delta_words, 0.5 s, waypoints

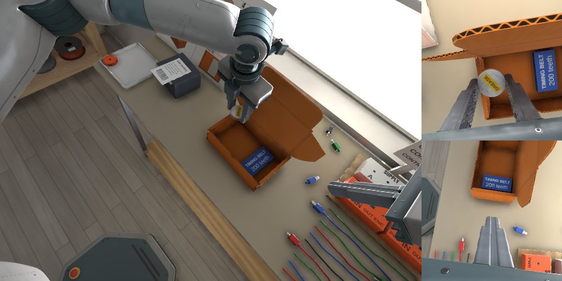R 300 401 110, -30 88 36, 77 0 64, 0. L 124 480 349, 13 99 11, 64 0 -77, 46. Base. Camera 601, 8 88 46, 100 -9 0

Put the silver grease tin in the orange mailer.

R right 0 L right 54 down 24 near 42 tipaway 0 close 8 B500500500
